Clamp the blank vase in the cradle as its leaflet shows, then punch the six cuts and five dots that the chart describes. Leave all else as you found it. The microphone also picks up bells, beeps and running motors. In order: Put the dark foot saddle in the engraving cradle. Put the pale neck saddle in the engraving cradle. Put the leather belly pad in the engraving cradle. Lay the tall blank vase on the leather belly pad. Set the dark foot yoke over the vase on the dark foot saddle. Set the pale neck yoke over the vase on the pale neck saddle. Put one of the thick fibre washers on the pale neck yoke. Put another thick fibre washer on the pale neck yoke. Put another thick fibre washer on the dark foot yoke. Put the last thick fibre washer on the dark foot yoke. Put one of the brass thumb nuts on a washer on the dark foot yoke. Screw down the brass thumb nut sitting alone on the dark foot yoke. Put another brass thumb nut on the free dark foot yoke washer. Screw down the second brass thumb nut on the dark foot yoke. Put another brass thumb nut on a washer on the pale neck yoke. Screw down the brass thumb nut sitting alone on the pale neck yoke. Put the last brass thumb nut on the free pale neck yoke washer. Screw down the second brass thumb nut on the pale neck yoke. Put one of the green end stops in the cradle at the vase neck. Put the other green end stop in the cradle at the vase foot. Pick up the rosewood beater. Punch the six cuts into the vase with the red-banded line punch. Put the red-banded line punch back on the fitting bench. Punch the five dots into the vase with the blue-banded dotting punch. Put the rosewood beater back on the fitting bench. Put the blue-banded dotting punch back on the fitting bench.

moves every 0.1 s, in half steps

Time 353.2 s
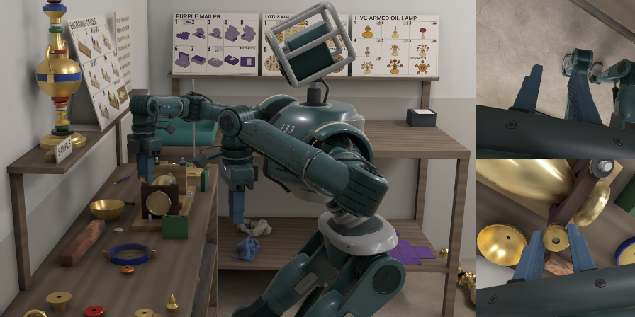C515 R434636691500600500561500421028e463595759 L500623574500600500476500597032e559594536

R500500500500606500500
R500500500500610500500
R500500500500612500500e501492502
R500500500500614500500
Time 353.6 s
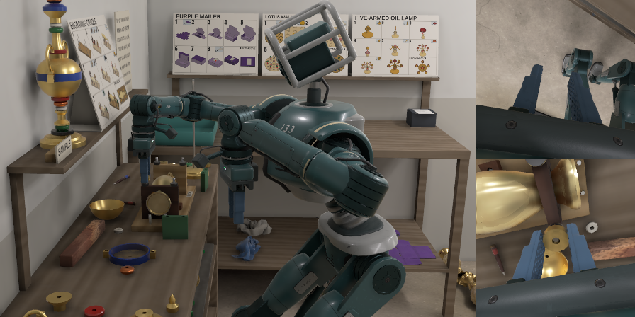C515 R434636691500600499487499401028e463595759 L500623574500600500476500597032e559594536

R497500500502612499500
R497500500502612499500
R498500501501612502500
R498500501501610502500e503490503
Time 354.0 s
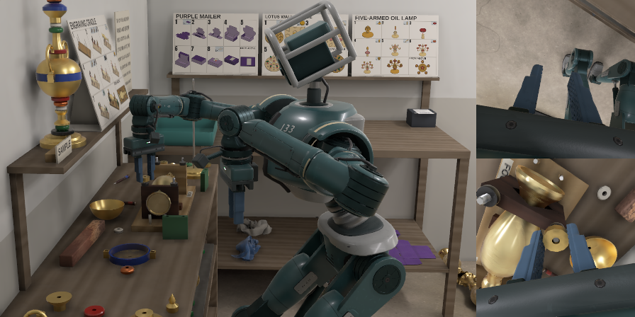C515 R433636691500600499420500440028e463594759 L500623574500600500476500597032e559594536

R498500501503610500500
R498500501502612499500
R500500503500614500500
R500500503500600500500
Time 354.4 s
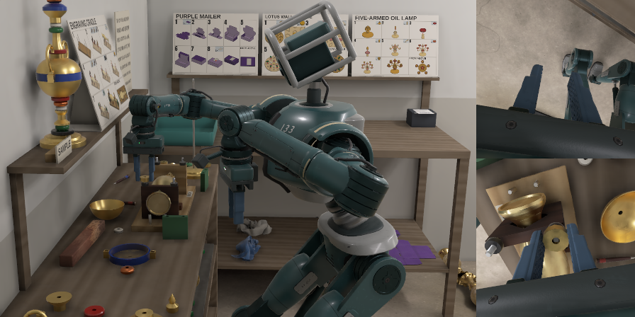C515 R433636691500600499401500515028e463593759 L500623574500600500476500597032e559594536

R500500503502560499500
hold
hold
R500500503500500500515
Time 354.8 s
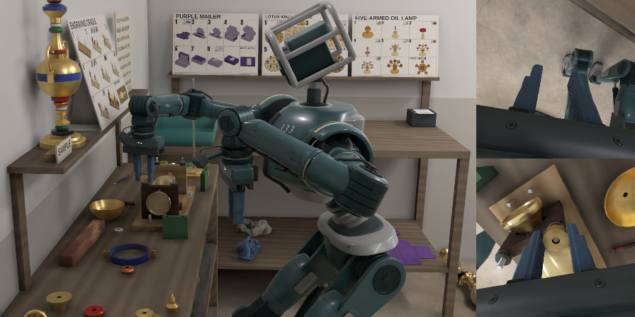C515 R433636691500600499405500531028e463593759 L500623574500600500476500597032e559594536

R500500503500500500511
hold
hold
R502500499500496500500
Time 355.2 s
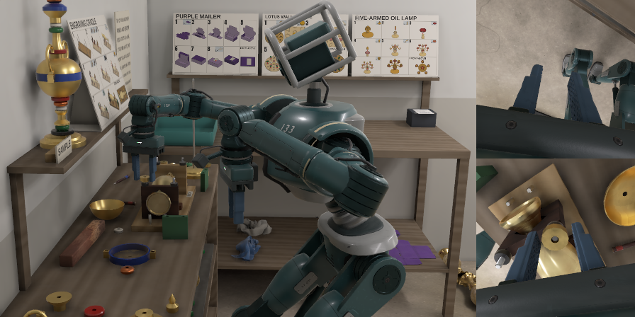C515 R433636691500600499405500532039e463593759 L500623574500600500476500597032e558594536

R502500499500466500500
R502500499500426500500
R500500500500398500500e500498500
R501500502500390500500
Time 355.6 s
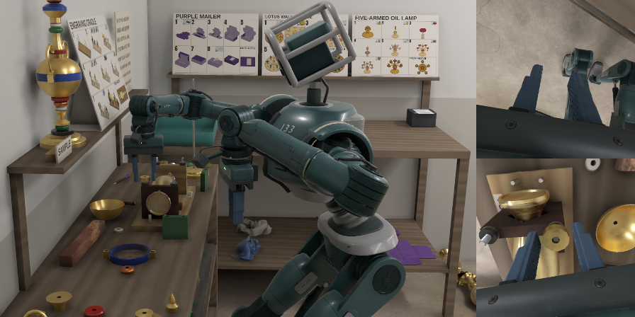C515 R433636691500600500403500478039e463593759 L500623574500600500476500597032e559594536

R501500502500388500500
R500500500500388500500
R500500500500390500500
R501500502500390500500
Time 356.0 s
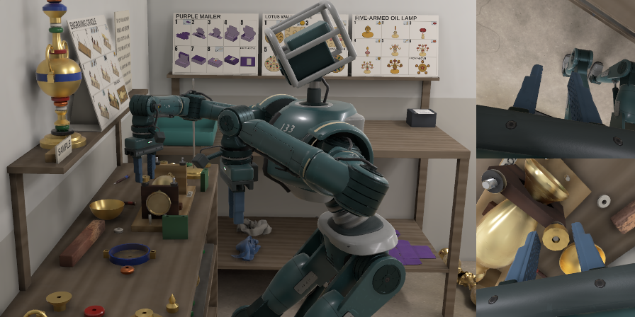C515 R433636691500600500448500415039e463594759 L500623574500600500476500597032e559594536

R501500502500390500500
R501500502500388500500
R500500500500390500500e501496502
R500500500500390500500
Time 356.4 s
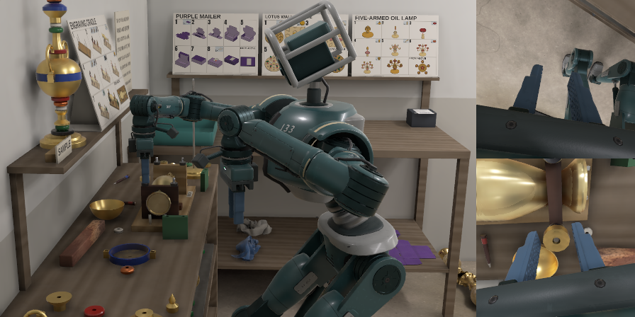C515 R434636691500600500525500403039e463595759 L500623574500600500476500597032e559594536

R498498501500390500500
R498500501500390500500
R500500500500420500500
R500500500500464500500
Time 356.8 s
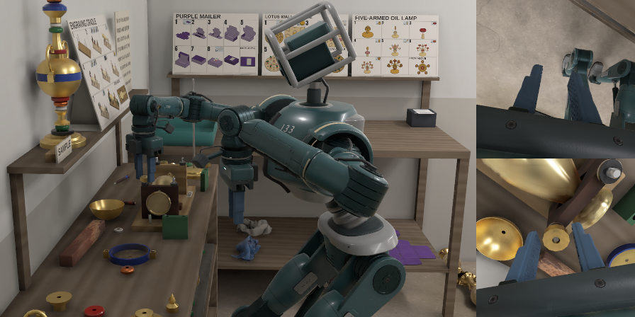C515 R433636691500600500579500438039e463596759 L500623574500600500476500597032e559594536

hold
R500502500500500500461
hold
hold
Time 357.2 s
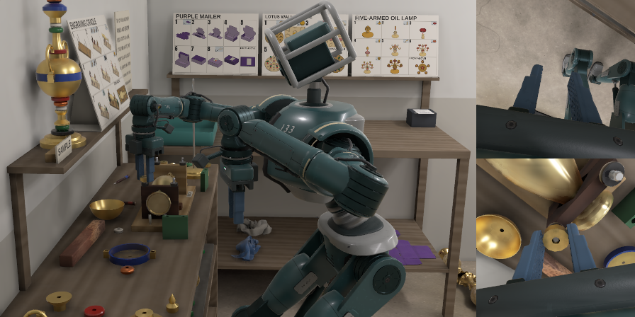C515 R433636691500600500579500439028e463596759 L500623574500600500476500597032e558594536

hold
hold
R500500500502532499500
R500500500502576499500
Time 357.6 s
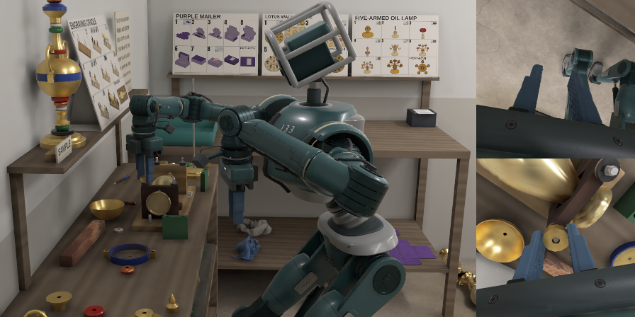C515 R433636691500600500569500427028e463596759 L500623574500600500476500597032e558594536

R500500500500604500500
R500500500500610500500e501492502
R500500500500610500500
R500500500500610500500
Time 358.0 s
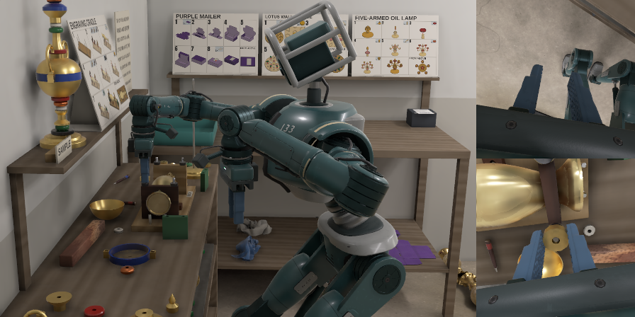C515 R434636691500600500498500400028e463595759 L500623574500600500476500597032e559594536

R500500500500610500500
R500498500501612502500
R500498500501612502500
R498498501500612500500e501492502
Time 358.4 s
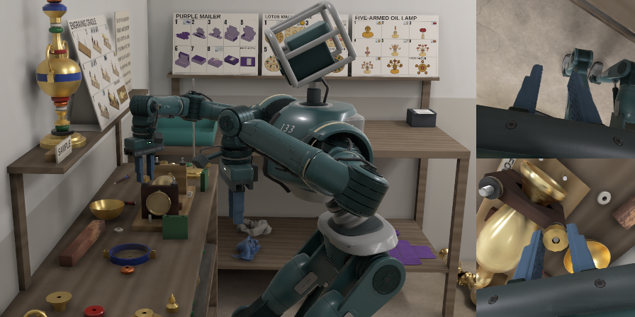C515 R433636691500600500427500432028e463595759 L500623574500600500476500597032e559594536

R498498501500612500500
R498498501502612499500
R498498501502610499500
R498498501501612502500e503490503
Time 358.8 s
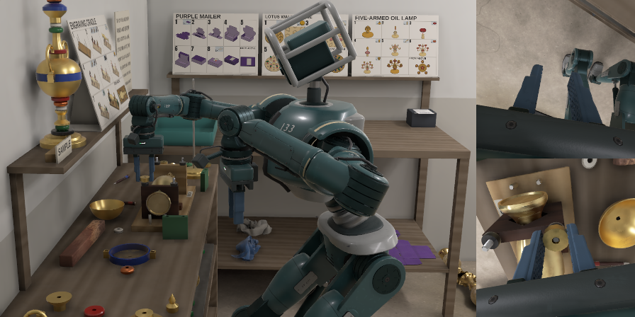C515 R433636691500600499400500505028e463594759 L500623574500600500476500597032e559594536

R500498503501580502500
R500498503502538499500
hold
hold
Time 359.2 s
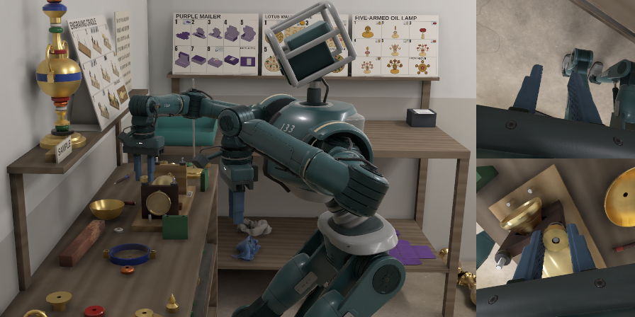C515 R433636691500600499405500531028e463592759 L500623574500600500476500597032e559594536

R500498503500500500515
R500498503500500500512
hold
hold
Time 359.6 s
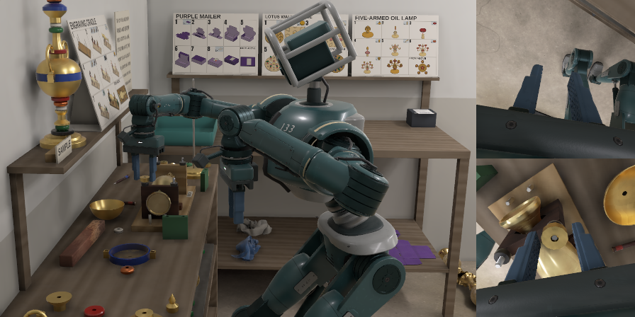C515 R433636691500600499405500532040e463592759 L500623575500600500476500597032e559594536

R500500497502486499500
R502500499500446500500
R502500499500408500500
R501500502500390500500
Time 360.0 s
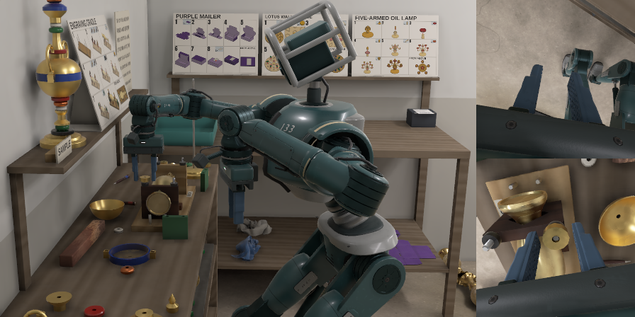C515 R433636691500600500401500487040e463593759 L500623575500600500476500597032e559594536

R500500500500388500500
R501502502500390500500
R503500500500388500500e500502500
R503500500500388500500
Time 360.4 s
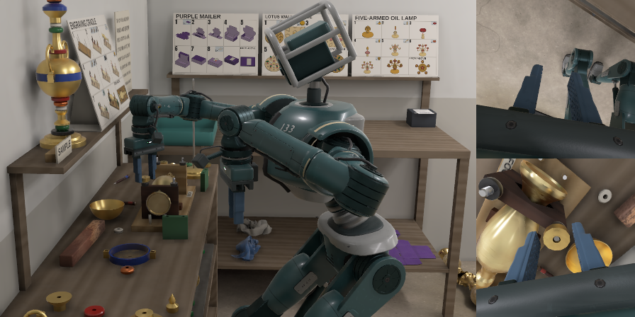C515 R434636691500600500440500420040e463594759 L500623574500600500476500597032e559594536

R500500500500388500500
R498500501499390498500
R498500501499390498500e500500500
R501500502500390500500
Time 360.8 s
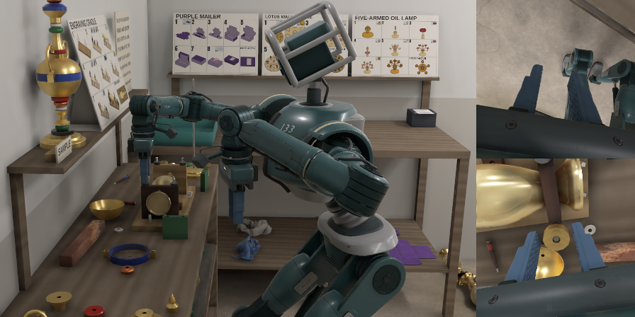C515 R433636691500600500516500401040e463595759 L500623574500600500476500597032e559594536

R501500502500390500500
R500500500500390500500
R498500501500402500500
R500500500500442500500
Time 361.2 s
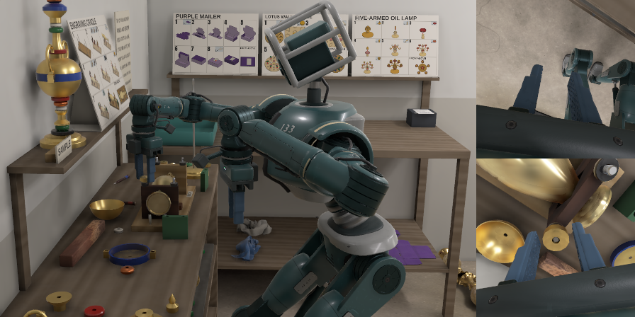C515 R433636692500600500577500437040e463596759 L500623574500600500476500597032e559594536

hold
hold
R498500501500500500460
hold
